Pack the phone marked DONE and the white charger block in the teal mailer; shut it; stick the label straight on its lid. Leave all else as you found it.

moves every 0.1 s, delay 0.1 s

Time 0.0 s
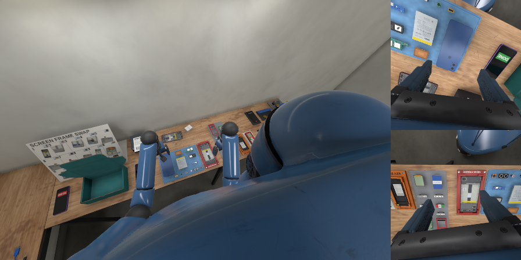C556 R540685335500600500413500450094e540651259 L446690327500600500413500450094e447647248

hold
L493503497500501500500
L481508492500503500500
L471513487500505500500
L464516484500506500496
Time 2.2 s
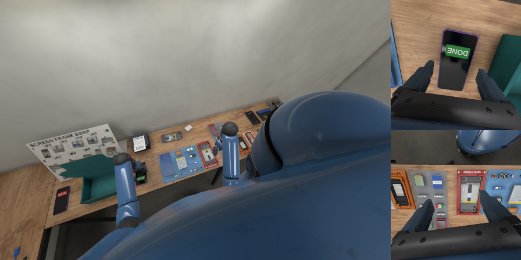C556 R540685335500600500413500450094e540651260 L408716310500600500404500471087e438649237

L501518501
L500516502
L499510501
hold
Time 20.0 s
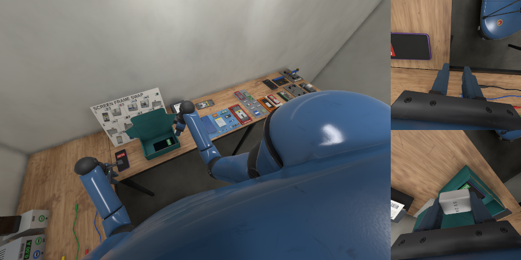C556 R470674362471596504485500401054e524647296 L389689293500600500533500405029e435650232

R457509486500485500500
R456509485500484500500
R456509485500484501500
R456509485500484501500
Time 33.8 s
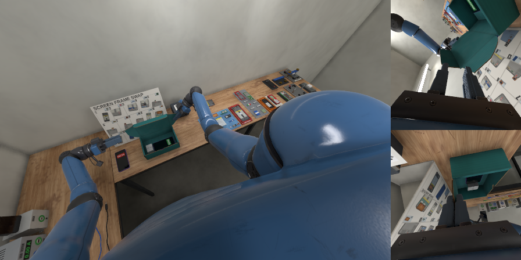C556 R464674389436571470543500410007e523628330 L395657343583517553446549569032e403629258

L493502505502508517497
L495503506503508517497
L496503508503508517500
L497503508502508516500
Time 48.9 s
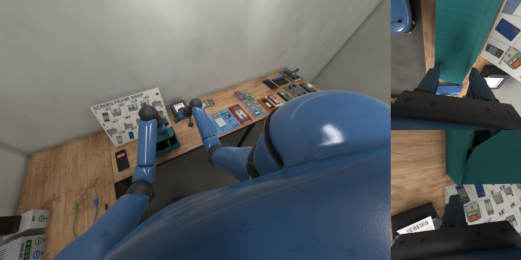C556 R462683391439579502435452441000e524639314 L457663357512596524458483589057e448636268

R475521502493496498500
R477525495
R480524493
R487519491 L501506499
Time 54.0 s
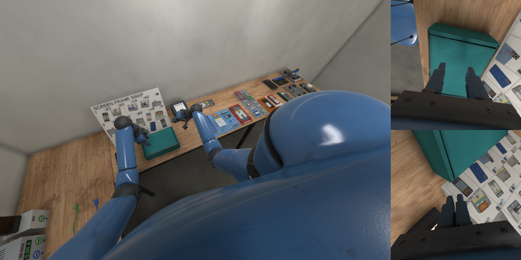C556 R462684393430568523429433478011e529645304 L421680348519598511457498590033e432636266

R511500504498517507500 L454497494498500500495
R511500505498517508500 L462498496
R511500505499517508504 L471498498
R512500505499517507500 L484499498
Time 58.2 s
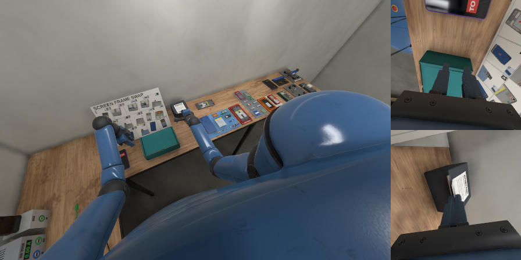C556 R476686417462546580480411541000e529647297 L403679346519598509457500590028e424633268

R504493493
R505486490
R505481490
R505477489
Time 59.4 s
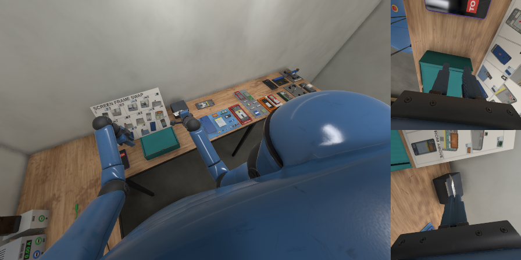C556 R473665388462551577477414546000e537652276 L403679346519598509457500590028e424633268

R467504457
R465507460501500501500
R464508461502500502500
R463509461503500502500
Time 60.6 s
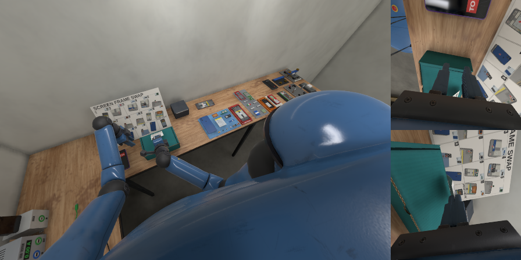C556 R442671352463547580480412543000e536652272 L403679346519598509457500590028e424633268

R499507499 L513501506499500501500
R499515498500501500500 L526503513499500503500
R501517498 L536505517498500504500
R502514497 L542506519498501504500
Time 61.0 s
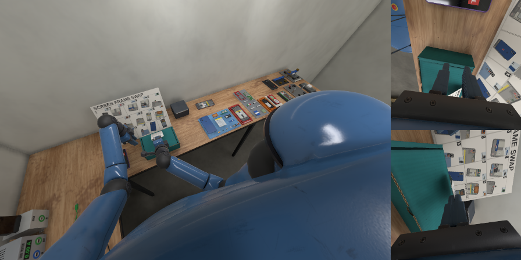C556 R442675352463547580480412543000e537652272 L411680350516598508457500590028e429632271

R502513496 L544506520498501505500
R502513495 L543505520498500505500
R502512495 L539506519498500504500
R502512495 L534509516499501503500
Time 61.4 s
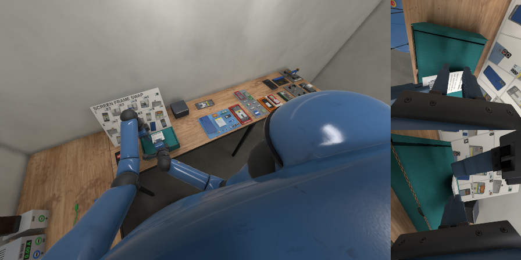C556 R442681350463547580480412543000e538652271 L429683358509600504458500591028e438628278

R502512495 L521514509499501502500
R502511495 L508518503
R501506497 L501517500
R500502499500500500510 L500512500
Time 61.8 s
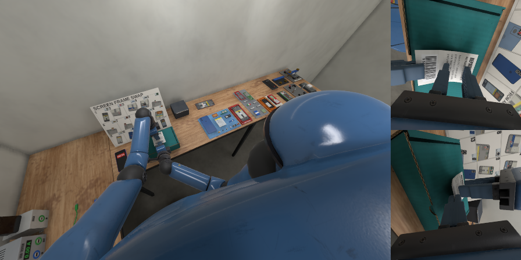C556 R443686348463547580480412543000e539652271 L437689362506600502459500591028e440626281

L500508500
hold
hold
hold
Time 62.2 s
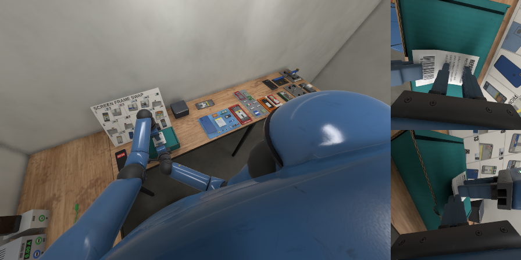C556 R443686348464547580480412543010e538652272 L437690362506600502459501591029e441625282

hold
hold
hold
hold
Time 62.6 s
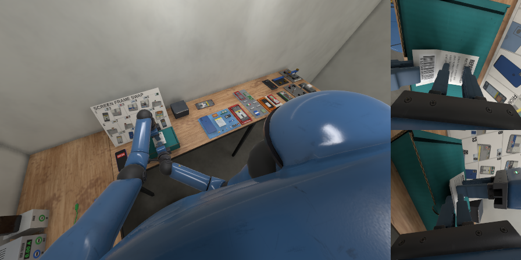C556 R443686348463547580480412543010e539652272 L437690362506600503459500591028e441626282

hold
hold
R499500502
hold
hold
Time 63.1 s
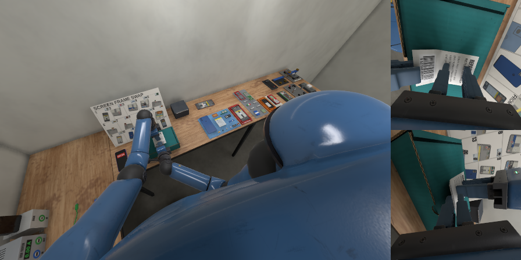C556 R443686348463547580480412543010e539652272 L437690362506600503459499591028e441626282

hold
R505499491
R509497481
R511496477
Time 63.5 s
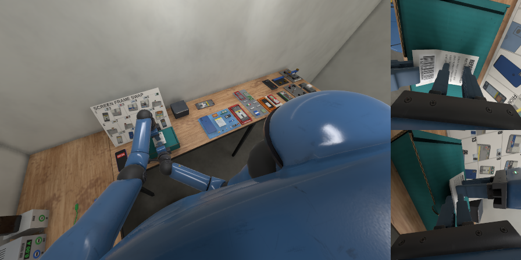C556 R445685345463547580480412543010e542652270 L437690362506600503459499591028e441626281

R512495478500500500509
R516494481499500500500
R521492485498500499537 L500505499
R531489493496500498500 L500500499
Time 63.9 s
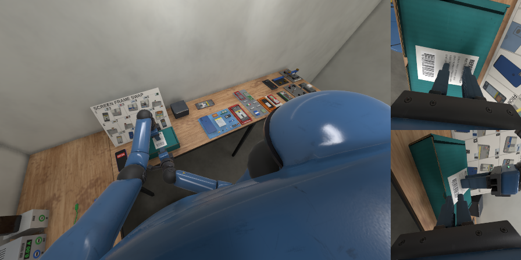C556 R451683336463548580480412543010e551651268 L437690362506600503459499591028e441626282

R541487499494500497540 L501494498
R546485501493500497540 L504490491
R546484501493501497540 L508489483
R539486500494501497540 L510495477
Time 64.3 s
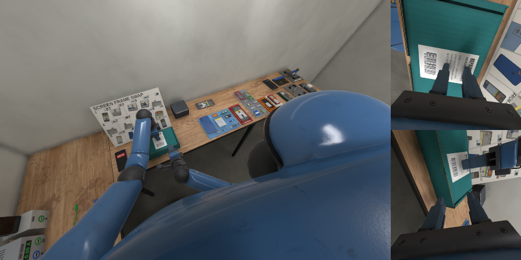C557 R469677334465557575477418552060e565648260 L438688359506600503459500591028e442630276

R529490500496500497527 L509500479
R516495500 L506506486
L502510494
L500511499
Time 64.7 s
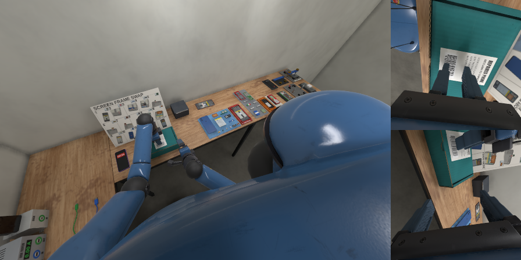C556 R480673334467561572474421556094e569646256 L441688352506600503459500591028e443635271

L500510500
L500505500
hold
hold
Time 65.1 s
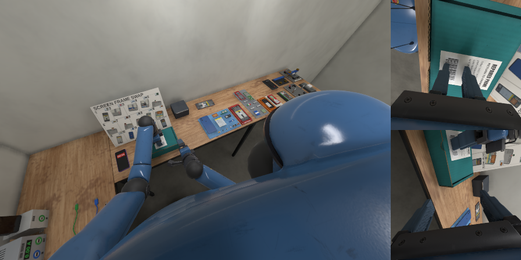C556 R480673334467561572474421555094e569646256 L441691352506600503459499591028e443635271

hold
L500488500
L497474498500500500516
R500499500 L483469491
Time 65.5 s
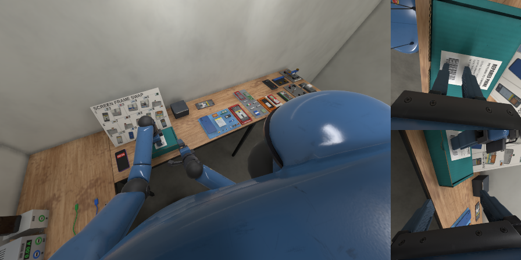C556 R480673334467561572474421556094e569646255 L441687352506600503459500591028e443635270

L469475481500500500535
L460482476
L456488474499500499536
L454491473
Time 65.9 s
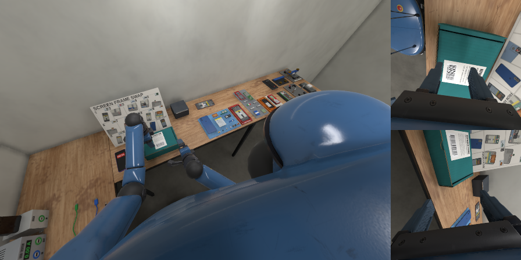C556 R480673334467561572474421556094e569646256 L427677344506600504459499591068e437638265

L455491474499500500519
L462492478
L471494483500500501500
L484496490
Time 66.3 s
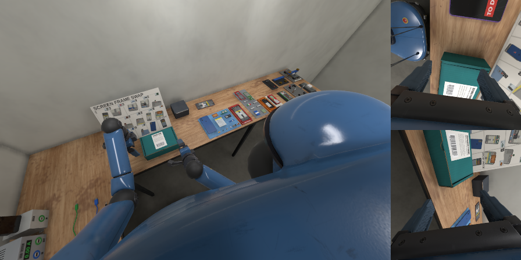C556 R480673334467561572474421556094e570646255 L409674333507600503459500591094e431640260

hold
L500500500
hold
hold
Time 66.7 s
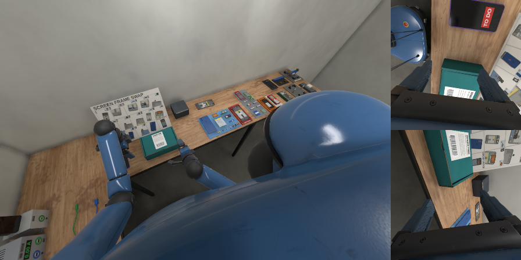C556 R480673334467561572474421556094e569646256 L406673332506600503459500591094e430640259

hold
hold
hold
hold
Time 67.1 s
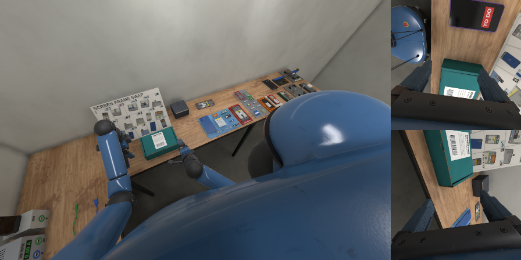C556 R480673334467561572474421556094e569646256 L407673332506600503459500591094e430640259

hold
hold
hold
hold
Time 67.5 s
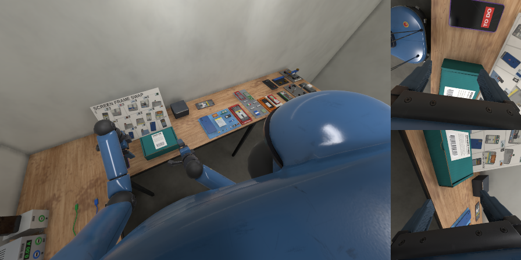C556 R480673334467561572474421556094e569646255 L407673332506600503459500591094e430640259

done
